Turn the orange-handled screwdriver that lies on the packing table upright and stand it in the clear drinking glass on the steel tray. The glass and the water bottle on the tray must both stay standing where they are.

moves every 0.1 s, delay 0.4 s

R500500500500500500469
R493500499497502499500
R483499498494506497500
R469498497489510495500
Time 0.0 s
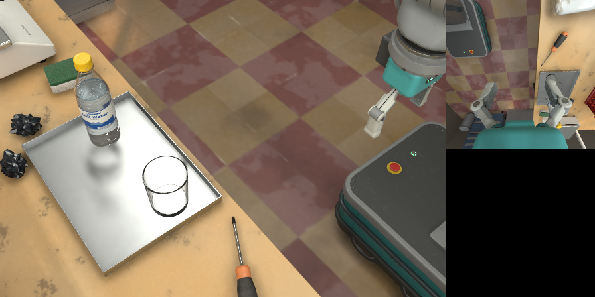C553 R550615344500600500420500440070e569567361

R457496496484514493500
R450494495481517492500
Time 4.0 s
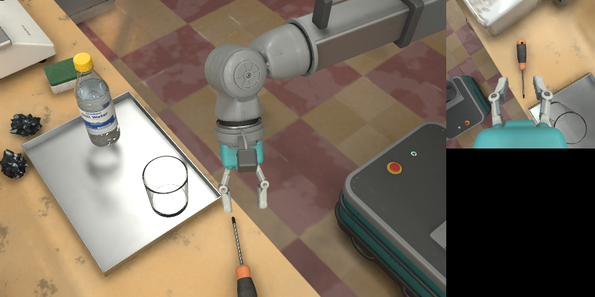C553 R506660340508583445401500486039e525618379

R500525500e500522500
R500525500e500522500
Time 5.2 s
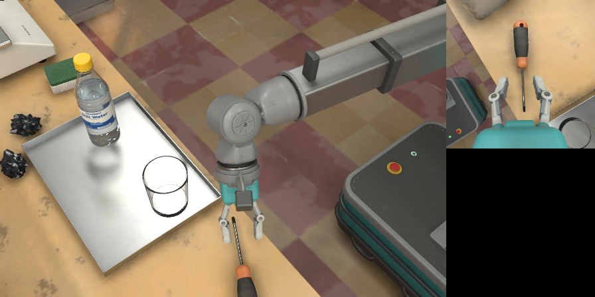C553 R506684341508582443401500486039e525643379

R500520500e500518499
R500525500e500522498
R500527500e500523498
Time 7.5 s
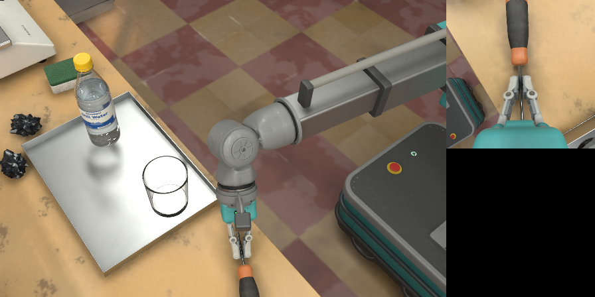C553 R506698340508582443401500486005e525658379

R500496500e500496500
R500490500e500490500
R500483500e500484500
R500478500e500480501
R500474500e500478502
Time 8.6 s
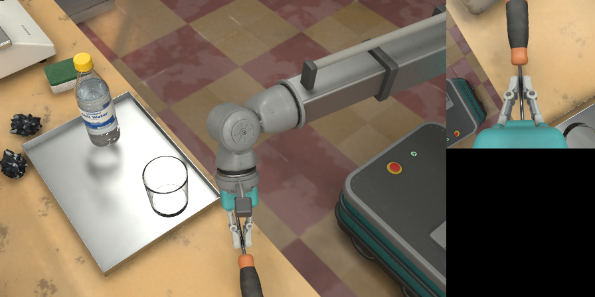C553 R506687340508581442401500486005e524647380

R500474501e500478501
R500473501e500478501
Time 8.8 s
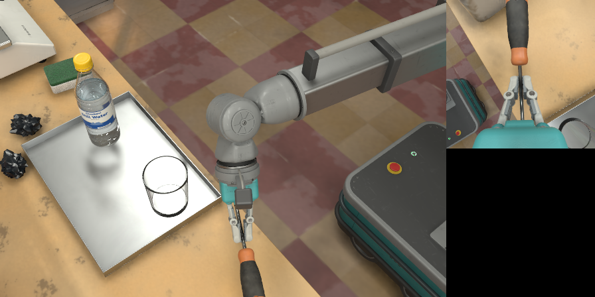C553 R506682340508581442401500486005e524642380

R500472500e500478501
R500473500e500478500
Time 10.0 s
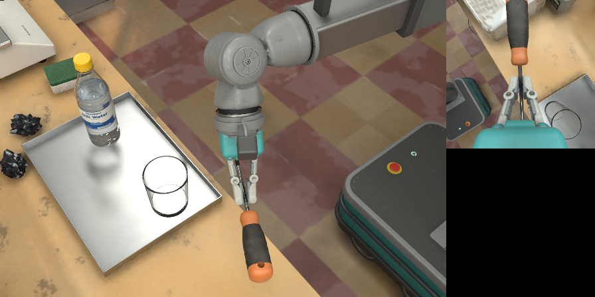C553 R506652340508582443401500486005e524612379

R497502503502497506500
R492505507504494513500
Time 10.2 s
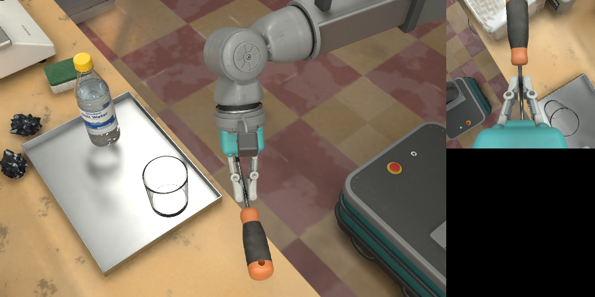C553 R506651340508582443401500486005e524611379

R488506511506491520500
R485506513509489525500
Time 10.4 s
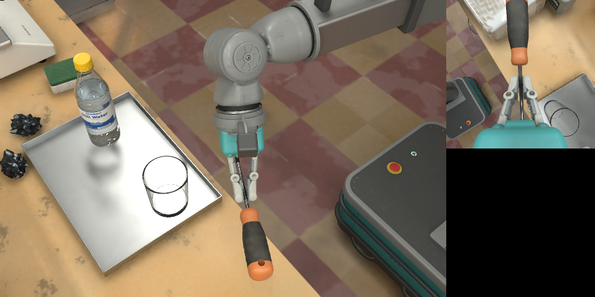C553 R506651340508582443401500486005e524611379

R484505514511487526500
R483502514512486526500
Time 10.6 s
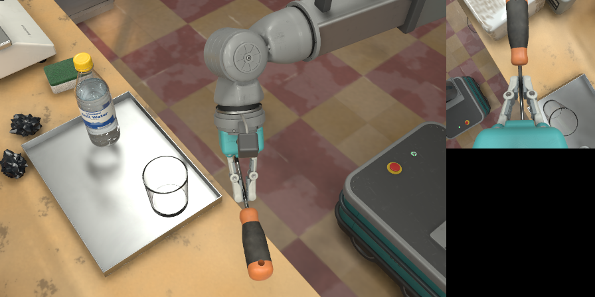C553 R505652341506583445401497485005e525611379

R483499514513486526500
R485497514514485525500
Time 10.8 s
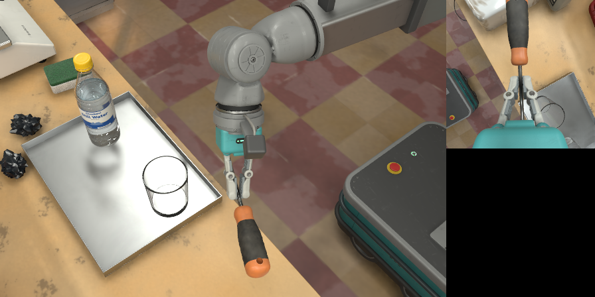C553 R502653343498586449404484478005e526611380

R485495514515485524500
R484492514515485524500
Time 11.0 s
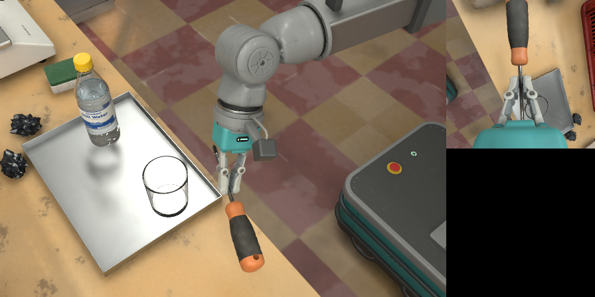C553 R499654346485588455411468467005e529611380

R484490514516485523500
R485489513517485522500
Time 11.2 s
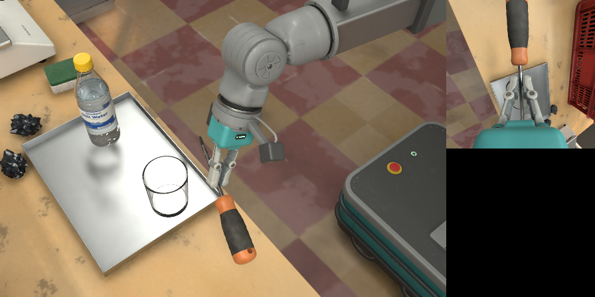C553 R495654349473588462423456454005e531611380

R485487513518485521500
R485485513519485521500
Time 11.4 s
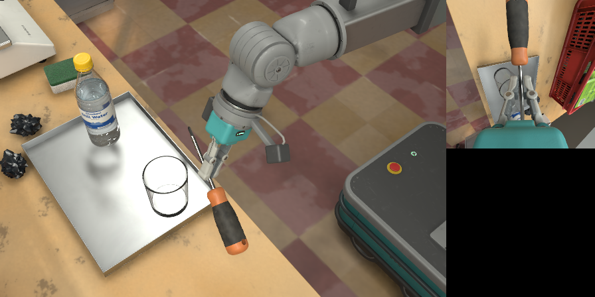C553 R492653352461586468438449440005e533611380

R485484513519486521500
R485483513520486520500
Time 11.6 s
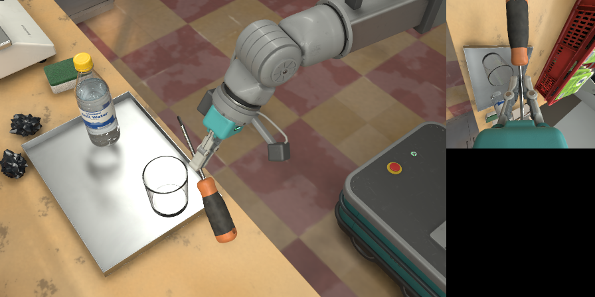C553 R488651356450582473455448427005e535611381

R486482513521486519500
R486482512521487518500
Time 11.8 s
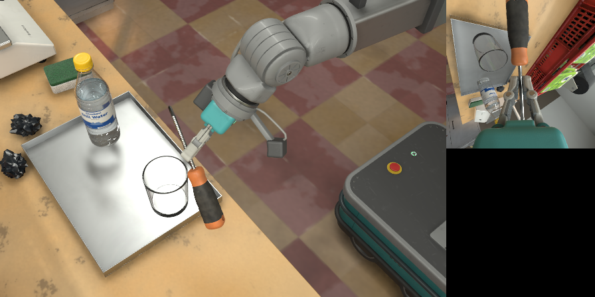C553 R485649358440577477472453416005e537611381

R489484510517490515500
R492488507512493511500
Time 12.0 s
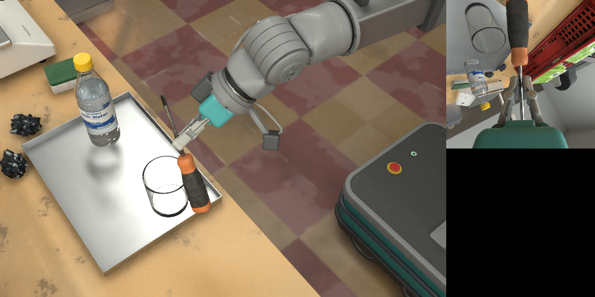C553 R482645361431570481488463408005e538611382

R496493504507496506500
hold
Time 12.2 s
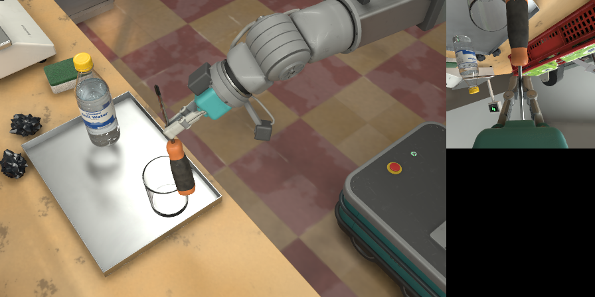C553 R478642364423562484503478402005e538611384

hold
hold
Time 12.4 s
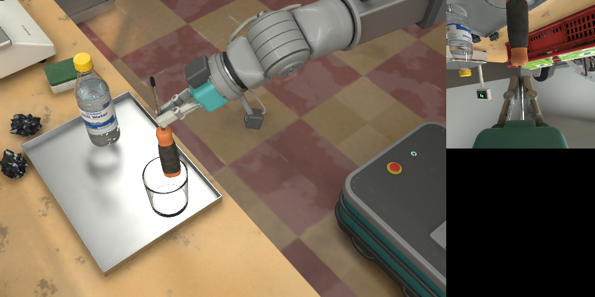C553 R476638366418555485513493401005e539611385

R500502500
R500507500e500507499
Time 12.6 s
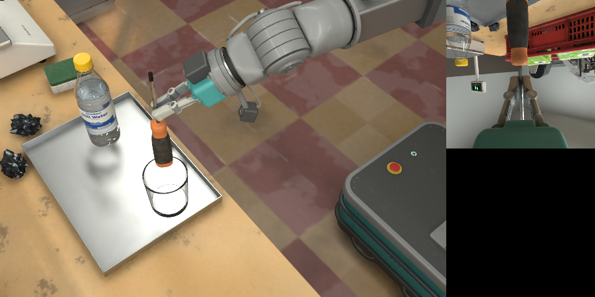C553 R475637367416552486516499401005e539611386

R500514500e500514499
R500521500e500519499
R500526500e499522499
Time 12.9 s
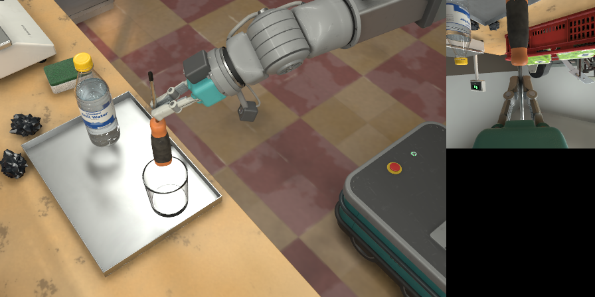C553 R475637367415552486516500401005e539611386

R500529500e498522499
R500528500e499522499
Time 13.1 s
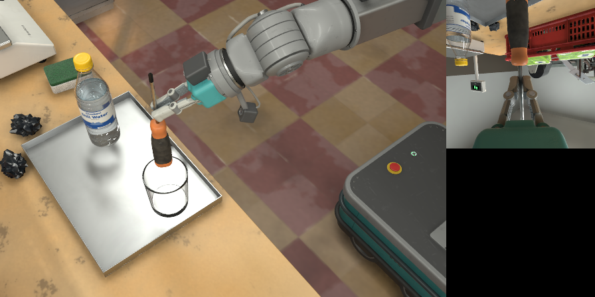C553 R475638367416552486516500401005e539613386

R500525500e500522500
R501525500e500522500
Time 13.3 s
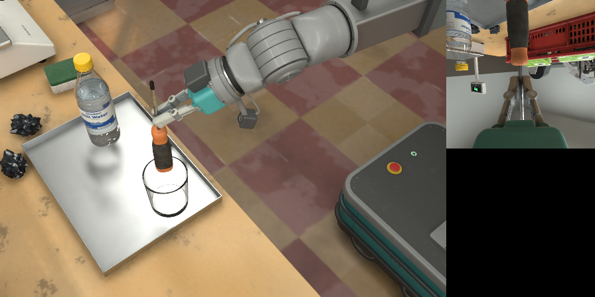C553 R475642367416552486516500401005e539617386

R501525500e500522500
R500524500e500522500
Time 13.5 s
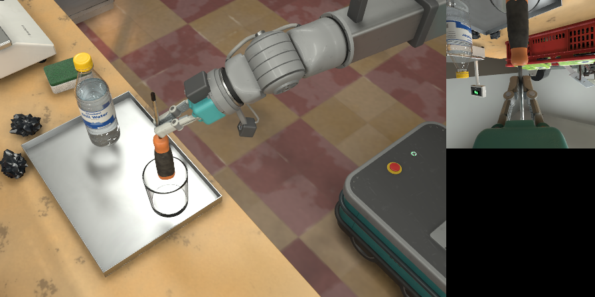C553 R475648367416553486516499401005e538622386

R500524500e500522500
R500522500e501522500
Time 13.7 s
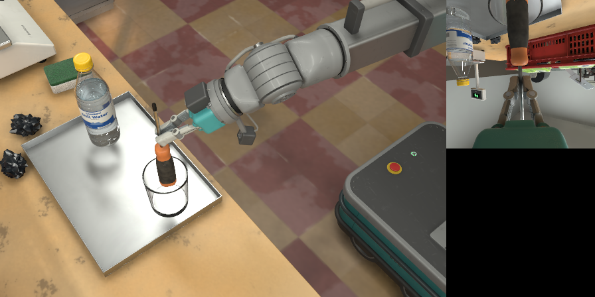C553 R475653367417553486516499401005e538627385

R500516500e502519500
R500508500e501511500
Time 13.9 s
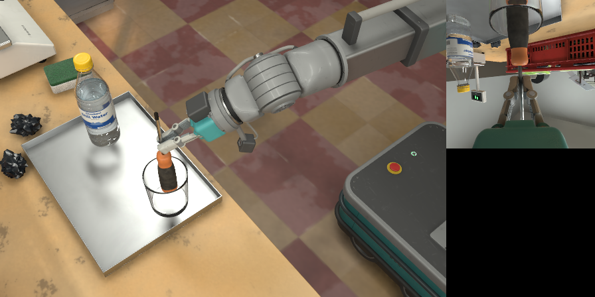C553 R475658367417553486516499401005e538632386

hold
hold
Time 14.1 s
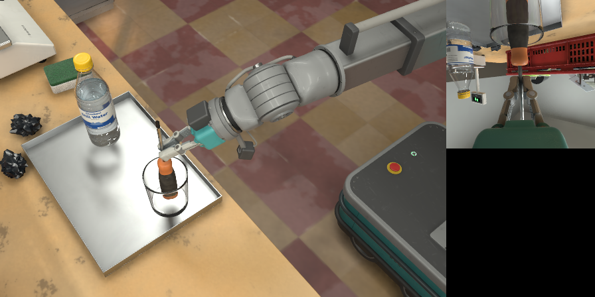C553 R475663367416553486516499401005e538637385

hold
hold
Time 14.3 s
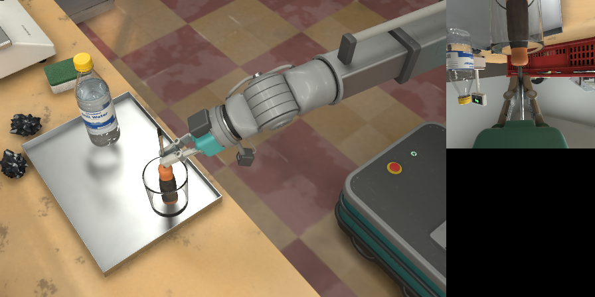C553 R475667367416552486516499401005e539641386

R500501500500500499533
hold
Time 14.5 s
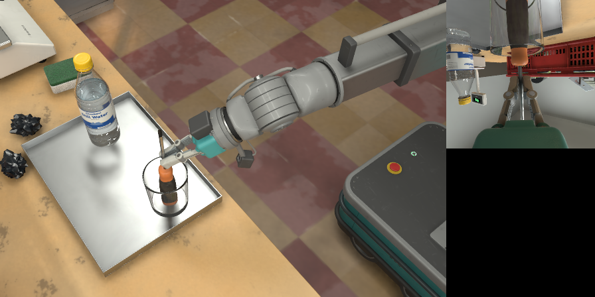C553 R475667367415551486516499401005e539642386

hold
hold
hold
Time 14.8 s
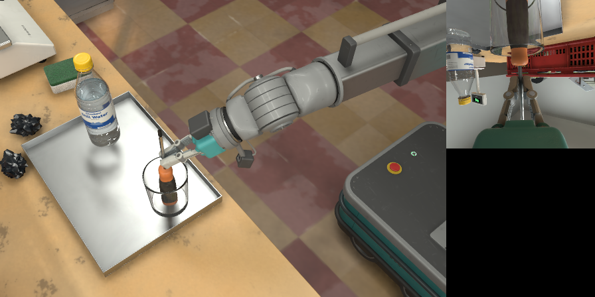C553 R475667367415551486516499401005e539642386

hold
hold
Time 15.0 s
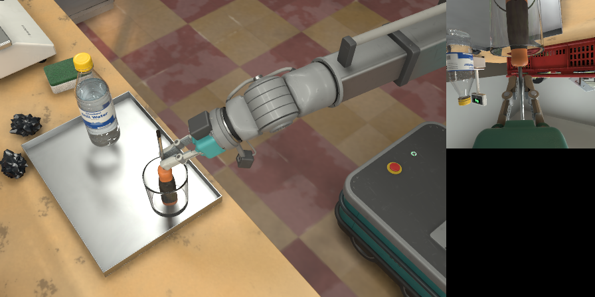C553 R475667367416552486516499401012e539642386

hold
hold
